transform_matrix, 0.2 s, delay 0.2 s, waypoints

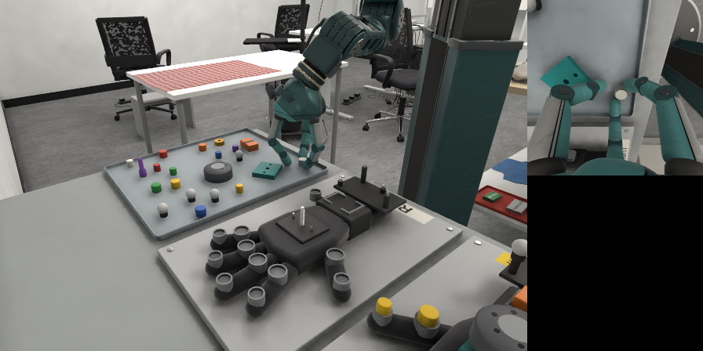R 225 188 22, 0 0 -100, -97 -23 0, 29, tips 0 -22 153, 20 11 153, -20 11 152. Base. Camera 211 845 332, 12 -88 -47, -99 -12 -3
matrix: 0.228 -0.974 0.002 0.225 -0.974 -0.228 -0.001 0.188 0.001 -0.002 -1.000 0.022; gripper: 0.029; thumb: 0.000 -0.022 0.153; index: 0.020 0.011 0.153; middle: -0.020 0.011 0.152
base: 0.000 0.000 0.000

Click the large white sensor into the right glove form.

matrix: 0.221 -0.975 0.001 0.226 -0.975 -0.221 0.000 0.188 0.000 -0.001 -1.000 0.022; gripper: 0.026; thumb: 0.000 -0.020 0.153; index: 0.017 0.010 0.153; middle: -0.018 0.010 0.152
